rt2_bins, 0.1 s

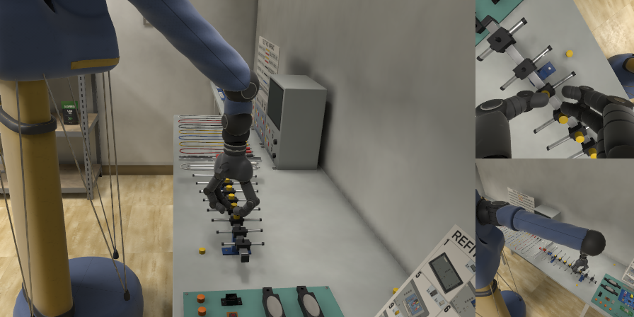R 128 -830 103, -1 0 -100, -26 96 0, 19, tips 0 -21 157, 15 20 160, -15 21 160. Base. Camera -588 -1599 676, 64 67 -37, 74 -67 6

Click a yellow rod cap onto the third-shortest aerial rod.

0 128 129 125 128 128 128 221 128 128 128 128 128 128 128 128 128 128 128 128
